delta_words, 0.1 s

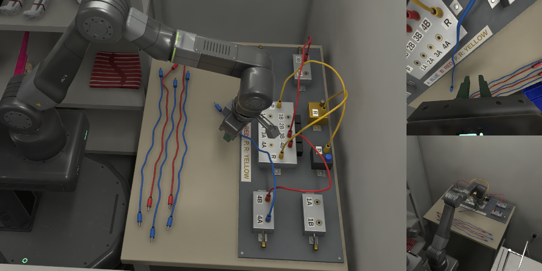R 74 1055 746, -20 97 15, -61 -1 -79, 20. Base. Camera 1948, 0 82 57, 100 0 0

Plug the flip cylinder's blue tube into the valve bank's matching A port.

R down 5 away 31 tipaway 5 cw 6 tipleft 5 B500500500
